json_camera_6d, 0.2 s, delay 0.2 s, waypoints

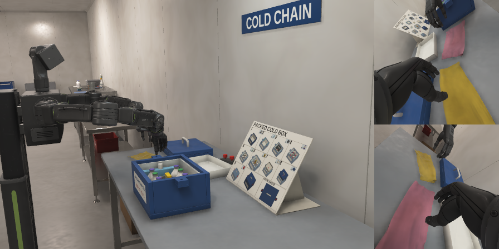R -144 129 1720, 4 98 18, 10 -19 98, 46, tips 12 10 105, 17 68 106, 3 68 106, -10 69 102, -23 70 92. L -227 84 1997, 4 98 18, -74 -10 67, 46, tips 12 -10 104, 18 -68 105, 3 -69 106, -11 -68 102, -23 -71 91. Base. Camera 563, -4 -98 -18
{"right": {"position": [-0.144, 0.129, 1.720], "rotation": [-0.995, 0.018, 0.103, 0.098, -0.186, 0.978], "gripper": 0.046, "thumb": [0.012, 0.010, 0.105], "index": [0.017, 0.068, 0.106], "middle": [0.003, 0.068, 0.106], "ring": [-0.010, 0.069, 0.102], "little": [-0.023, 0.070, 0.092]}, "left": {"position": [-0.227, 0.084, 1.997], "rotation": [-0.675, 0.161, -0.720, -0.737, -0.096, 0.670], "gripper": 0.046, "thumb": [0.012, -0.010, 0.104], "index": [0.018, -0.068, 0.105], "middle": [0.003, -0.069, 0.106], "ring": [-0.011, -0.068, 0.102], "little": [-0.023, -0.071, 0.091]}, "base": [0.000, 0.000, 0.000]}

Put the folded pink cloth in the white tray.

{"right": {"position": [-0.148, 0.140, 1.730], "rotation": [-0.989, 0.063, -0.133, -0.142, -0.177, 0.974], "gripper": 0.045, "thumb": [0.013, 0.010, 0.105], "index": [0.017, 0.068, 0.106], "middle": [0.003, 0.068, 0.106], "ring": [-0.010, 0.069, 0.102], "little": [-0.023, 0.070, 0.092]}, "left": {"position": [-0.230, 0.091, 2.014], "rotation": [-0.824, 0.141, -0.548, -0.564, -0.127, 0.816], "gripper": 0.045, "thumb": [0.012, -0.010, 0.104], "index": [0.018, -0.068, 0.105], "middle": [0.003, -0.068, 0.106], "ring": [-0.011, -0.069, 0.102], "little": [-0.023, -0.070, 0.092]}, "base": [0.000, 0.000, 0.000]}
